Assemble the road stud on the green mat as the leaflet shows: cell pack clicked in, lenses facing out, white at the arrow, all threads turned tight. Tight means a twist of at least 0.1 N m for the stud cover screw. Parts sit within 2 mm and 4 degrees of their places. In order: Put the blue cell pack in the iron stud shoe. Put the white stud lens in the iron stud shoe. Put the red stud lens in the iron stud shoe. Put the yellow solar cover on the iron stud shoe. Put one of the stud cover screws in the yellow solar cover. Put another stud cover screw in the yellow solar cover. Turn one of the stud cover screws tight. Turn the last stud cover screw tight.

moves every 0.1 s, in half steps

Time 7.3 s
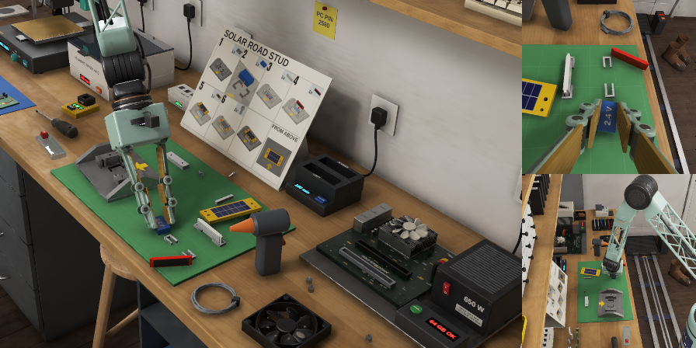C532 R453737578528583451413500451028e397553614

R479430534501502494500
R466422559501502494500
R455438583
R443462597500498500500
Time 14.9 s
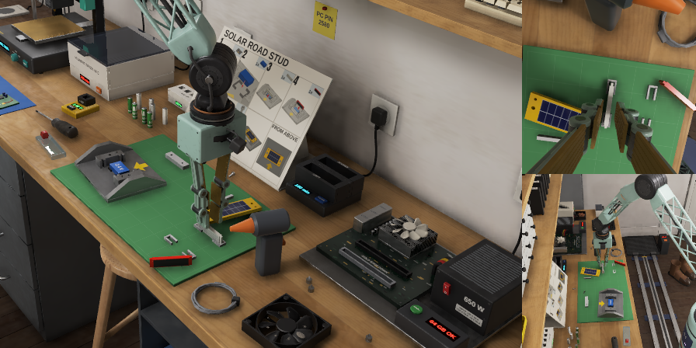C532 R481731573499600500424500435022e404559581

R500528500501502497500
hold
R500500500
hold
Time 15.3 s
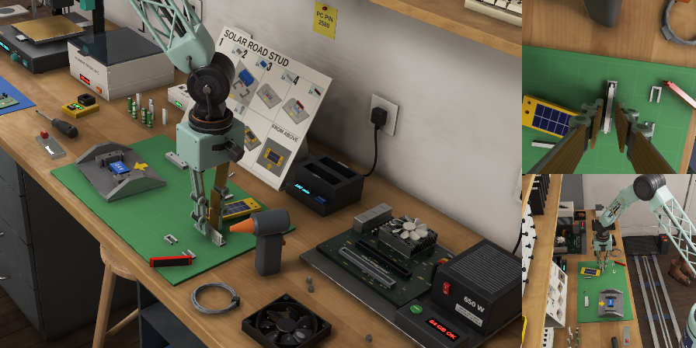C532 R481736573501600500423501436022e406561581

hold
hold
R500500500500500500478
hold
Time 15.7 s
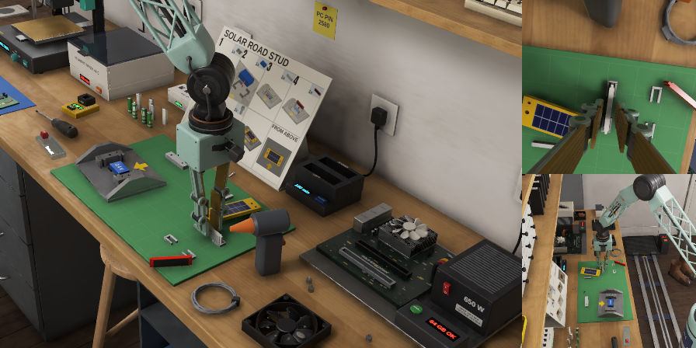C532 R481736573501600500423501436022e406561581

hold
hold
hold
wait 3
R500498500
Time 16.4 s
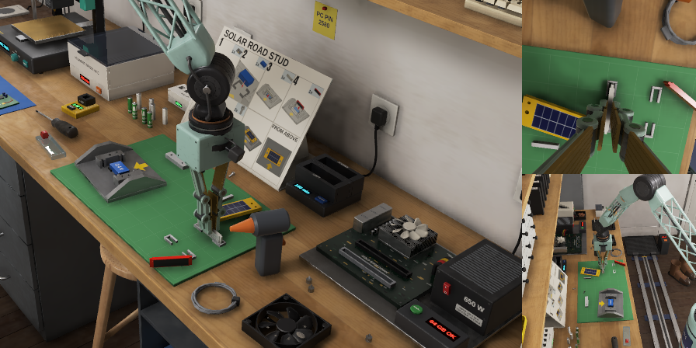C532 R481736573501600500423501436007e406561581

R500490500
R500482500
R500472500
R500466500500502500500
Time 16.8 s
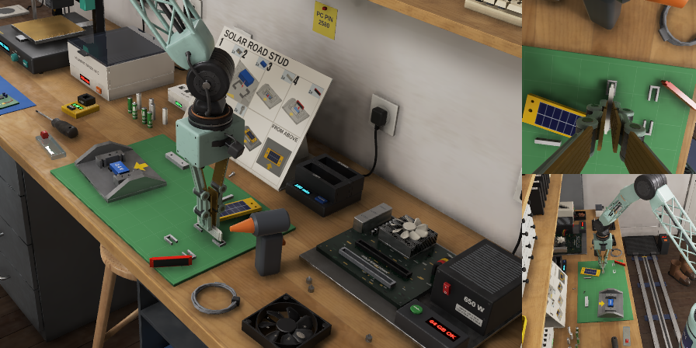C532 R481733573501600500423501436008e404559581

R494460509500518500500
R485456517499536498500
R478454525501552497500
R473454531501562497500
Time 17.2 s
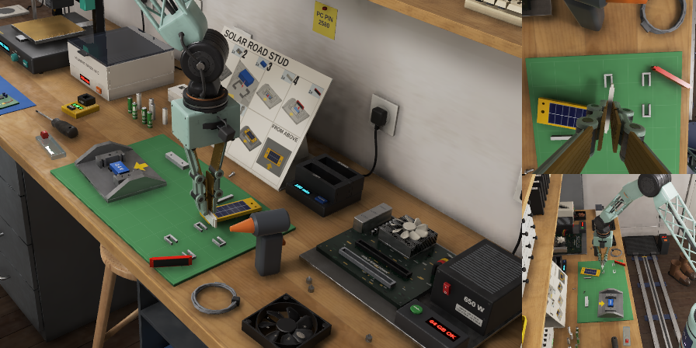C532 R479724576503600500411502455007e398552583

R471462537502566496500
R466470540502566499500
R464478541503566501500
R462488545506568501500
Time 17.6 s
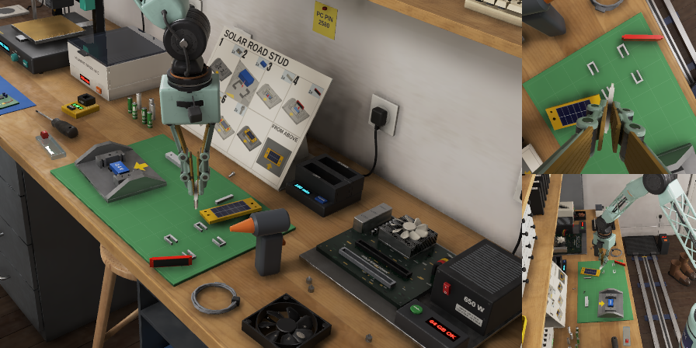C532 R472718584506600499400506501007e390544589

R458492550506568501500
R456496551506568501500
R458496550504566502500
R457496548505566504500
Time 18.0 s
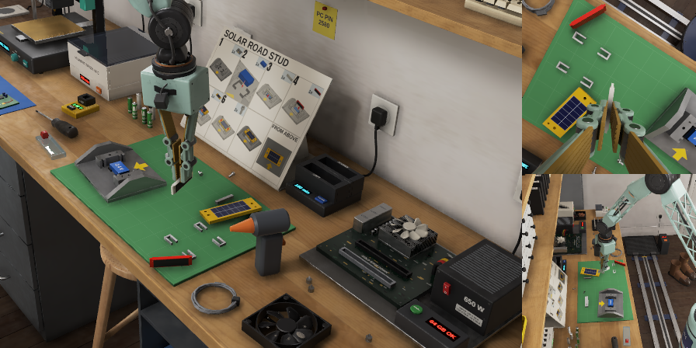C532 R463716594506600499413506548007e385540594

R456496551505566504500
R456494551506568501500
R456496551506568501500
R456496551506566501500
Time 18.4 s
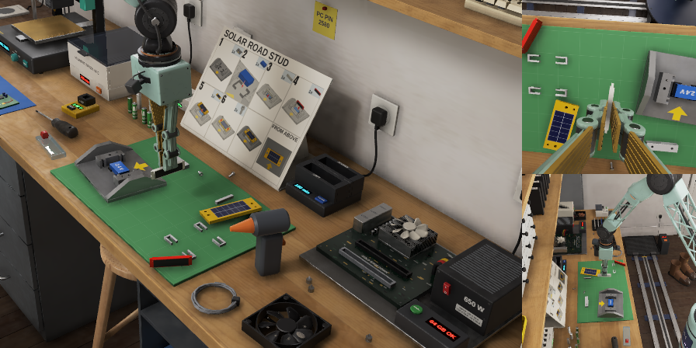C532 R454716605505600499446504584007e380536600

R456496551506566501500
R456496551504566502500
R456498551506568501500
R456502551507568503500
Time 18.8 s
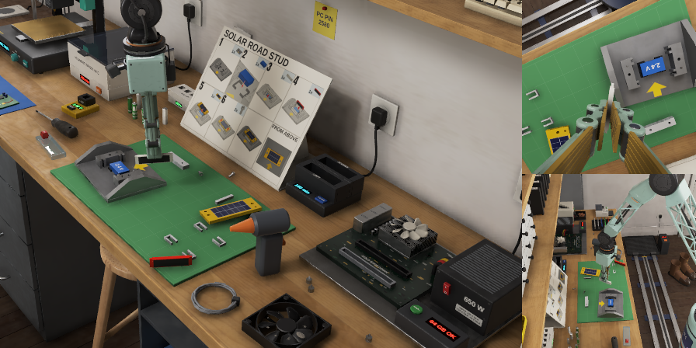C532 R445715615505600499491501600007e374533607

R457506548507566503500
R459514547505566504500
R462522545503568505500
R464528544503568505500
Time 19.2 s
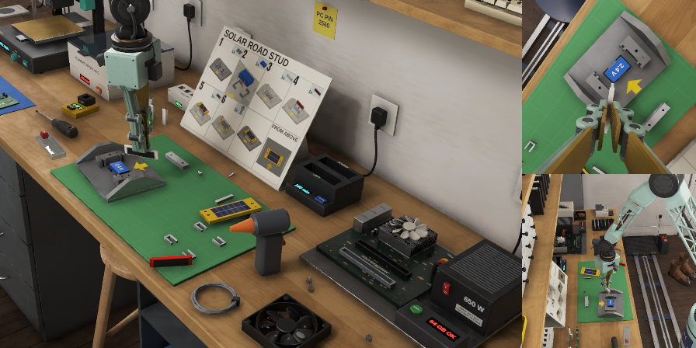C532 R437718625504600499539499592007e373533613

R464534541503566505500
R466536540503564505500
R469534534503558505500
R475528528502546503500
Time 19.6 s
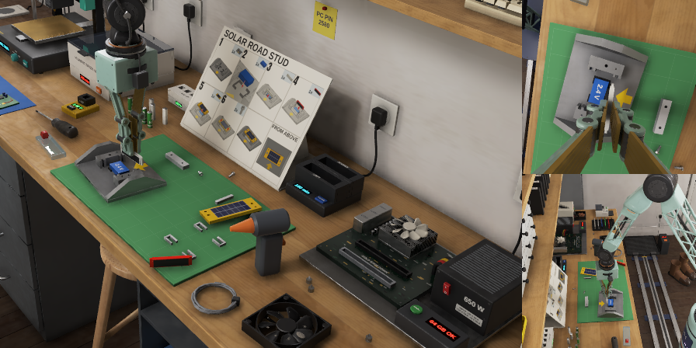C532 R430725633501600499575500566007e376536619

R486516516502526503500
R494506506501510502500
R500500500
hold
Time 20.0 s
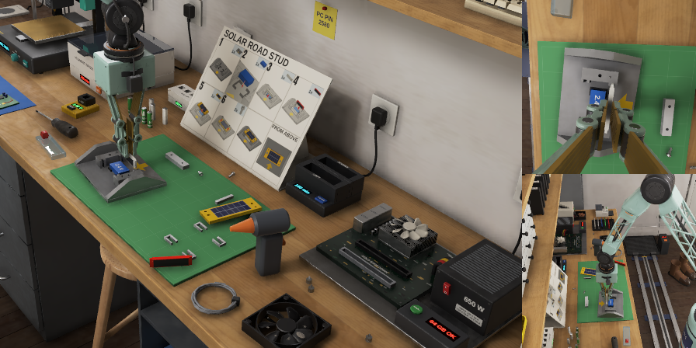C532 R428727635499600500583501556007e377537621

hold
hold
R500502500502500503500
R502506499507500507500
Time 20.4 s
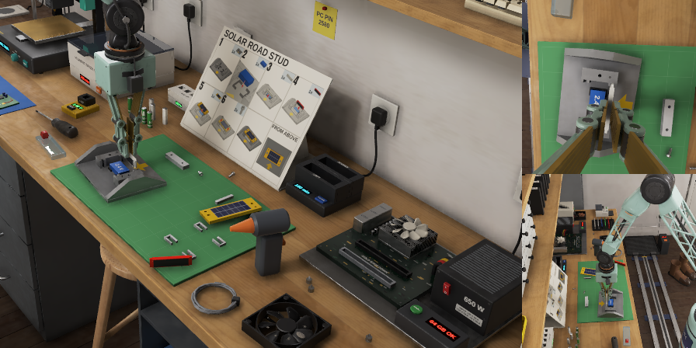C532 R428727635498600500583501556007e377537620

R503508498508500509500
R502508499
R502506499
hold
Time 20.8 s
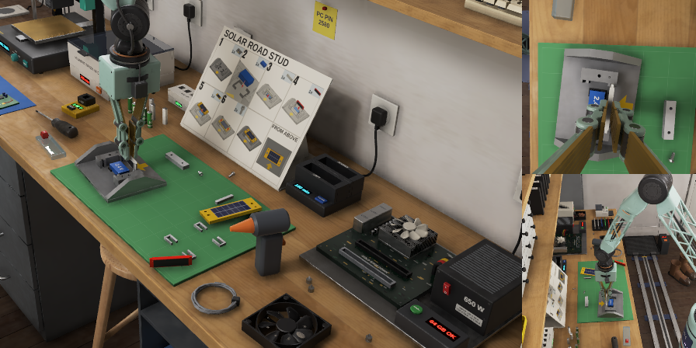C532 R429729635495600503583503556007e380539619

R501502497
R502504499
R502508499499500498500
R500510500497500495500
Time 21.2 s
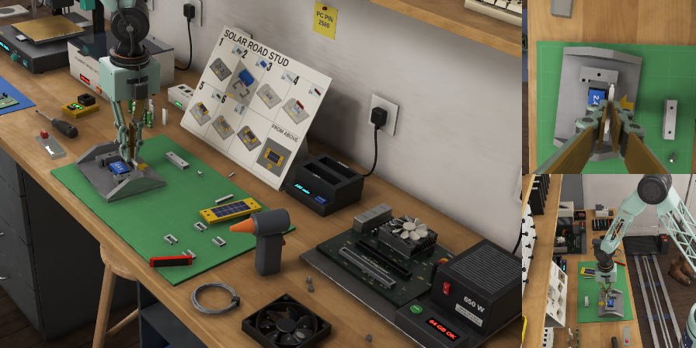C532 R429729635495600503583502556007e381540619

R497510502496500493500
R497512502494500494500
R499512503496500498500
R501512502
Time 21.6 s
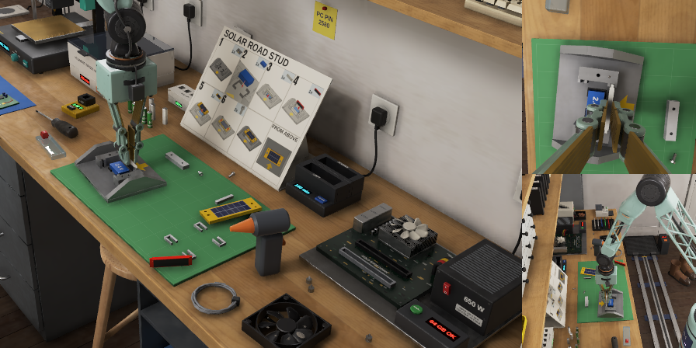C532 R428732635499600500583501556007e381540621

R500512500500500496500
R500512500501500497500
R500512500
hold
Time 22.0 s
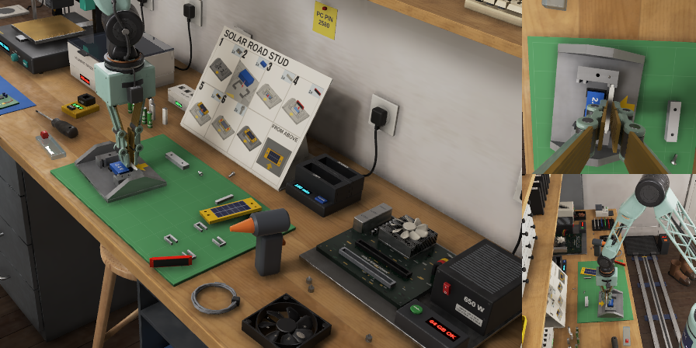C532 R428734635501600499583500556007e382541622

hold
R499508498504500502500
R499510498509500506500
R499512498513500509500
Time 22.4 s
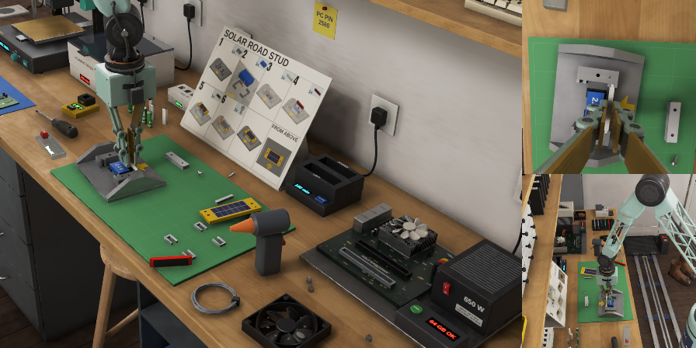C532 R428734635499600503583500556007e382541621

hold
R500512500
hold
R500512500501500502500
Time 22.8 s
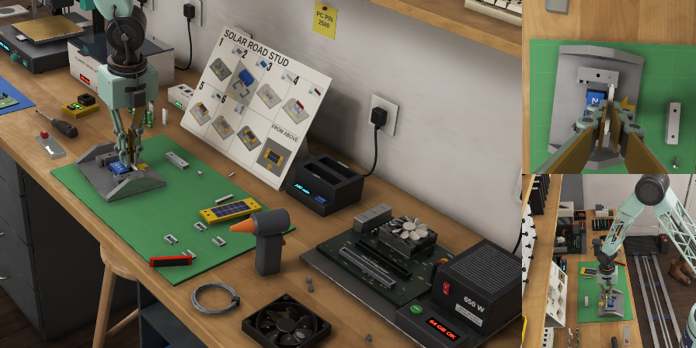C532 R428734635496600505583500556007e384542618

hold
hold
hold
R500500500500500500500
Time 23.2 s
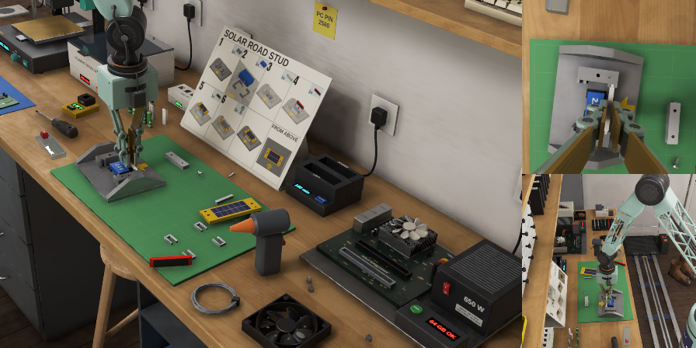C532 R428734635496600506583500556007e384542618

hold
hold
hold
hold
R501500502500500500511
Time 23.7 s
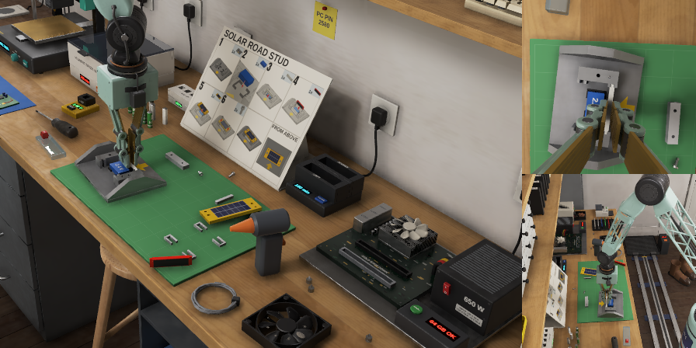C532 R428734635496600506583500556007e384542618

hold
hold
hold
R501498497
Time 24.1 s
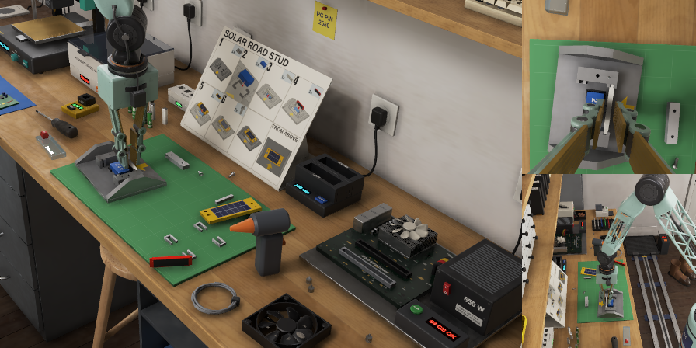C532 R429734635496600506583500556018e384542618

R503484486500508500500
R509464473500520500500
R518454446500538500500
R529460425500552500504
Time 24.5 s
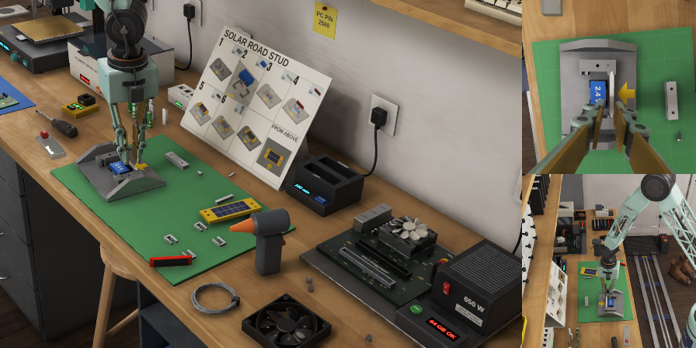C532 R431727627498600506592499540018e380538614

R535476409498560501500
R535488405497562502500
R536494404495564503500
R537496401495564503500
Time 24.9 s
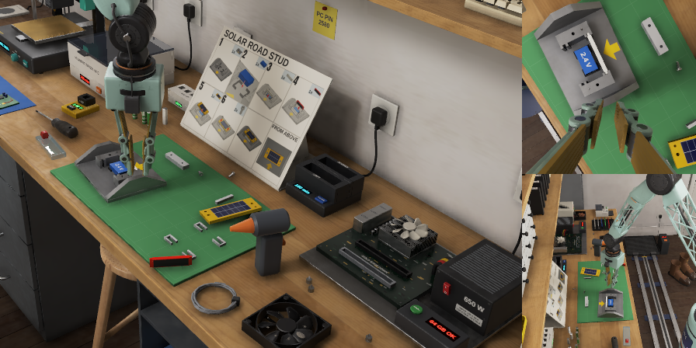C532 R438724610499600507600501502022e380537601

R536498404495562503500
R538498403494562502500
R537496401494562502500
R539496400493564500500
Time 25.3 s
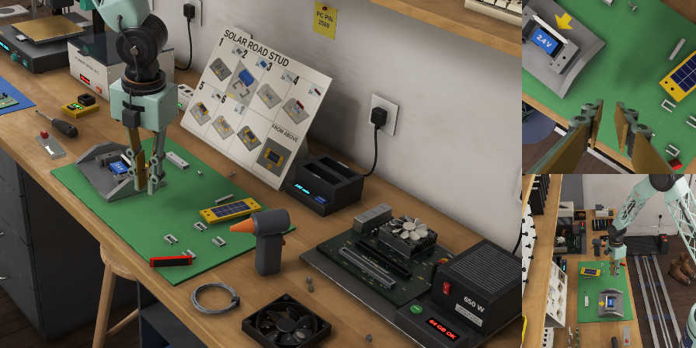C532 R446723588499600506588504453022e383539589

R539498400493564500500
R538498398493562500500
R538500398494562499500
R539504397494562499500
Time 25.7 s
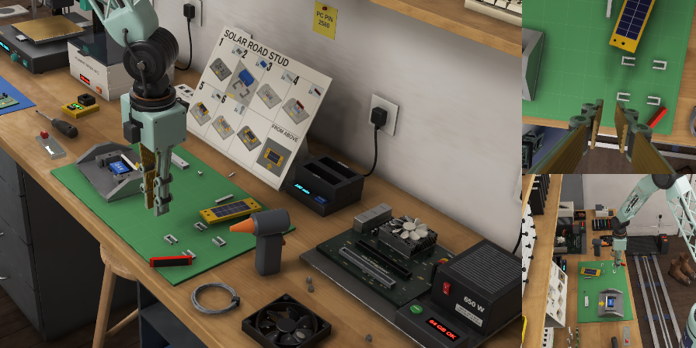C532 R454722567501600504559503419022e385542577

R538510398493562500500
R537514401493560500500
R534518415493552500500
R527516431494542499500
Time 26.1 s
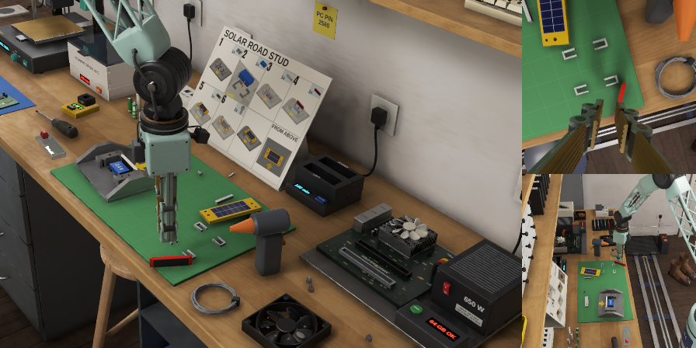C532 R462725548500600502523502403022e389547566

R516510462494524499500
R507504484
hold
hold
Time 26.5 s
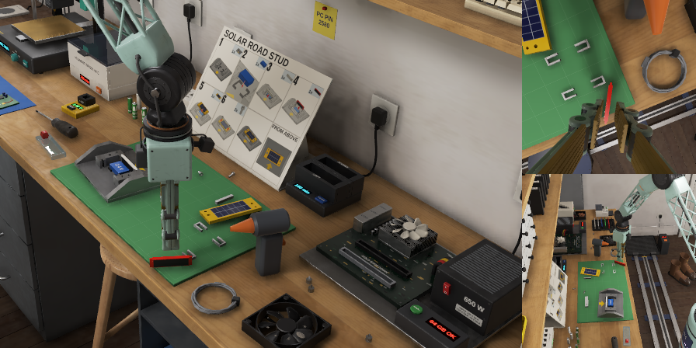C532 R463726545501600500516500401022e391549564

hold
hold
R501522502
R500544504
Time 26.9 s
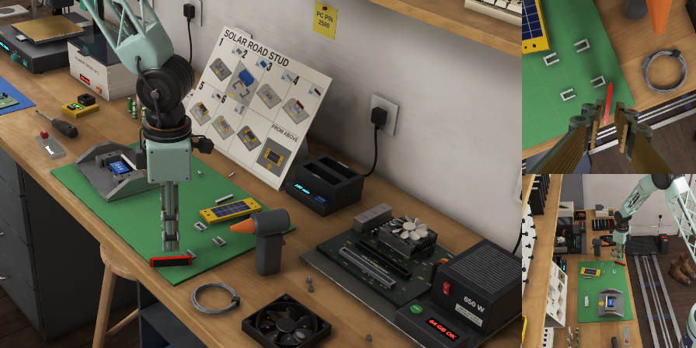C532 R463728545501600500516500401022e392550564

R500554504
R499544503
R500524500
R500512500
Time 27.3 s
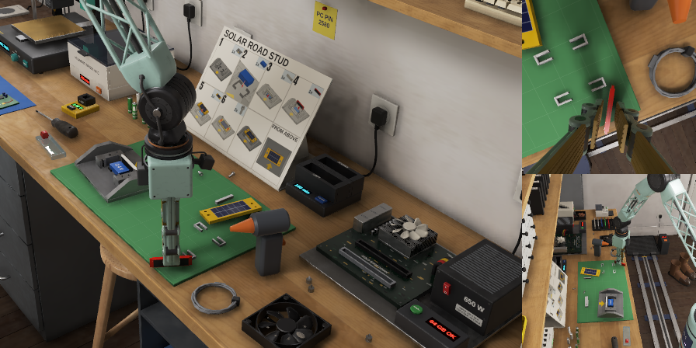C532 R463736546501600500516500401022e397555563

hold
hold
hold
R500500500498500501478
hold
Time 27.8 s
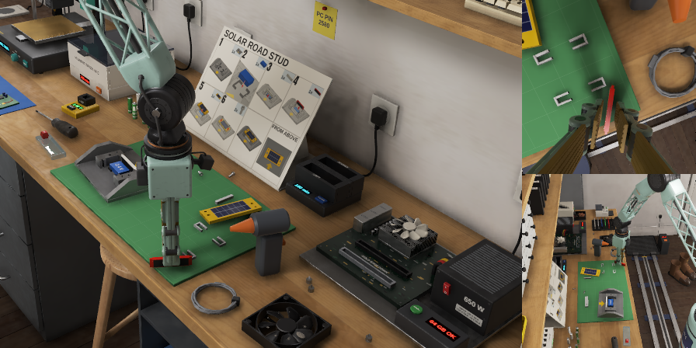C532 R463736546501600499516499401022e397555563

hold
hold
hold
hold
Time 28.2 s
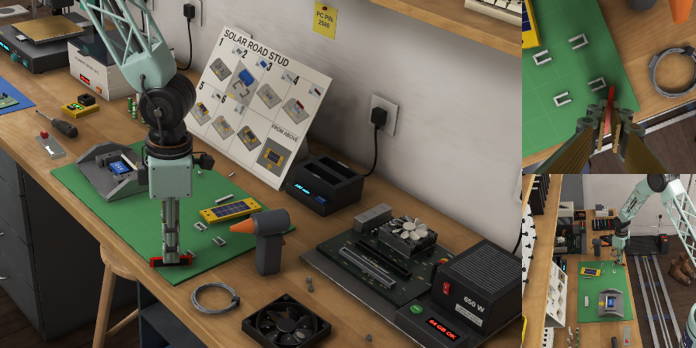C532 R463736546500600499516499401007e397555564

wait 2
R500496500
R500488500
R500476500
R500468500
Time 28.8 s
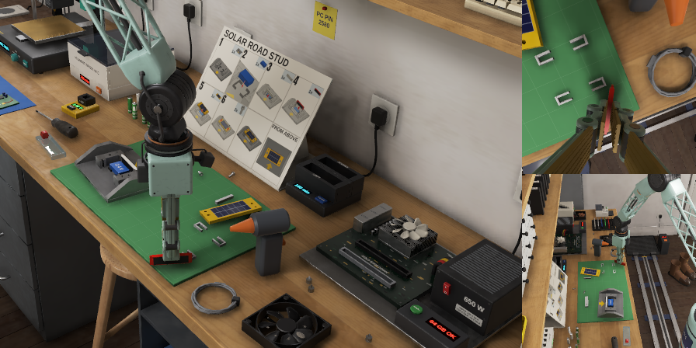C532 R463734546501600499516499401007e396554564

R494458509502494499500
R486448523501482497500
R474440545500466496500
R466440566498452497500
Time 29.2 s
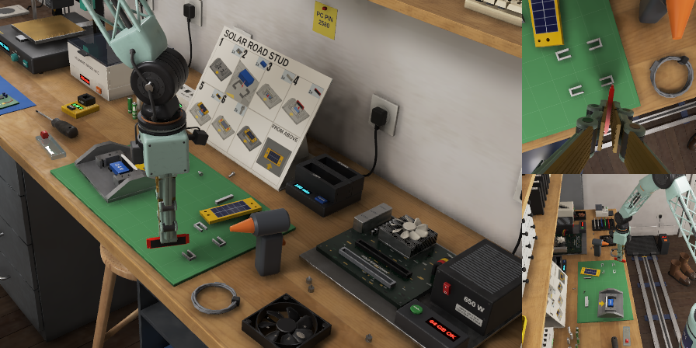C532 R460724550503600499528498404007e388545568

R455450583499442498500
R450468593498438501500
R446486595499438503500
R446494598500438504500
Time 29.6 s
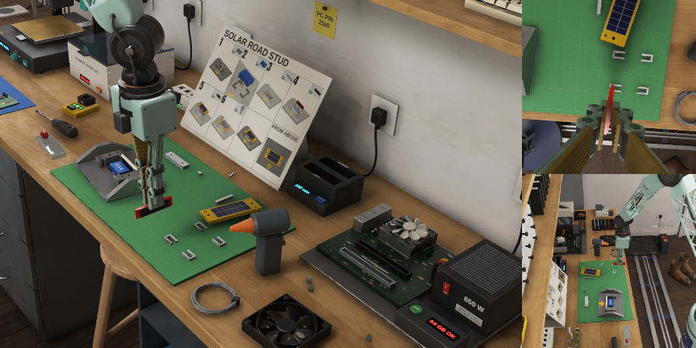C532 R451716568506600498565494425007e378536580

R447496597503440505500
R447496597503440505500
R447496597502438503500
R448494594501438502500
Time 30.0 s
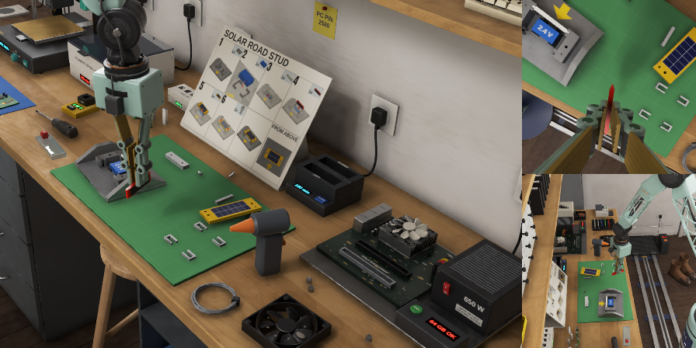C532 R440715588505600499591495460007e372531591

R450496593501438502500
R450498593502438503500
R450506590502438503500
R453518586502440503500
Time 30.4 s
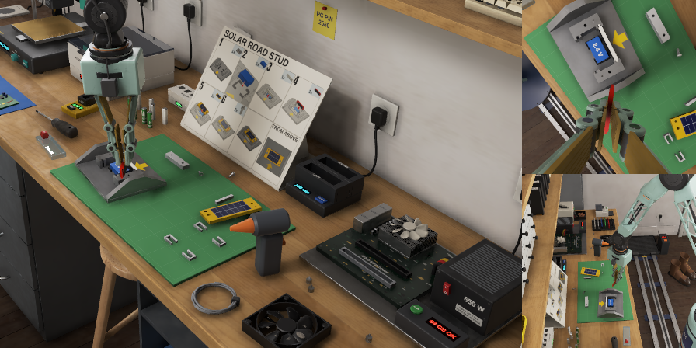C532 R431714604506600499600494497007e366528602

R453532584502440506500
R456542580503440508500
R462546571503446508500
R469544560503454508500
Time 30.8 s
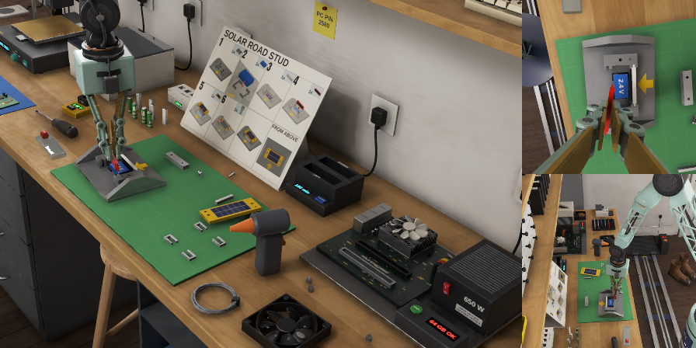C532 R420722623502600500590498543007e370531612

R479532542503468505500
R488516519502484503500
hold
hold
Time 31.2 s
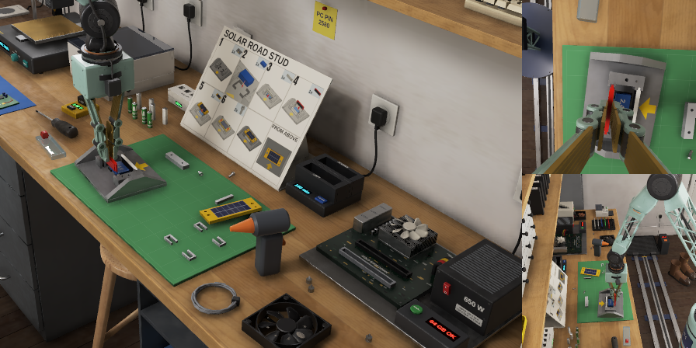C532 R417726628500600500583500556007e372533616

hold
hold
R500502500502500499500
R500506500506500501500
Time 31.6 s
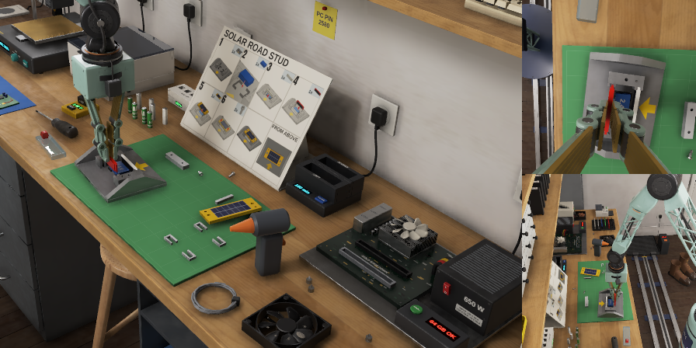C532 R417726628500600501583500556007e373533616

R500510500511500503500
R502510499
R500508500
R502504499502500499500
